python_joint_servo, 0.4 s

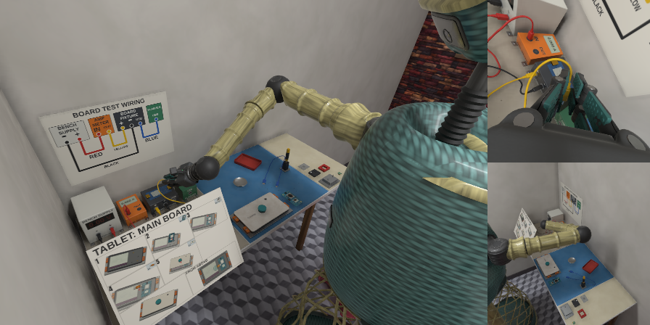R joints 89 50 67 119 20 72 73, 793 -219 162, 80 -15 -58, 12 -91 40, 11. Torso joints 760. Base. Camera 327 486 853, 18 -79 -59, -97 -25 4
arm.servo_j([1.561, 0.868, 1.170, 2.074, 0.349, 1.261, 1.279])
arm.gripper.move(0.011)
torso.move(0.760)
base.move(0.000, 0.000, 0.000)

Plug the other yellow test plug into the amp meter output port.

arm.servo_j([1.380, 0.667, 1.244, 1.906, -0.052, 1.502, 1.747])
arm.gripper.move(0.000)
